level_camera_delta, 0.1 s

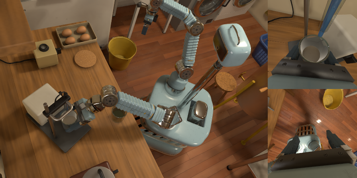R 289 1018 1051, 0 100 0, 33 0 94, 94. L -103 953 353, -75 56 -35, -43 0 90, 71. Camera 1936, 17 85 49, 98 -20 0

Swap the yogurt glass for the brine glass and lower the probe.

R500500500500500500500 L506492503500500500490
